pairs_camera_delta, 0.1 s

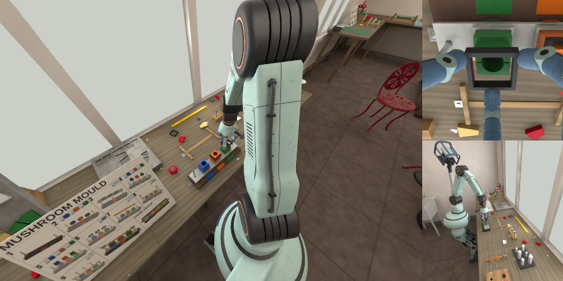R 83 6 770, 0 62 78, -97 20 -15, 48, tips 0 -36 147, 31 16 146, -22 12 147. Base. Camera 725, 0 -63 -78

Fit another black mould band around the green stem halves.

position x=-1 y=+2 z=+2 rotation rx=+0.0 ry=-0.1 rz=+0.7 grip=-14 thumb thumb_x=+0 thumb_y=+8 thumb_z=-2 index index_x=-10 index_y=-7 index_z=-4 middle middle_x=+9 middle_y=-5 middle_z=-4 | base forward=+0 left=+0 turn_left=+0.0
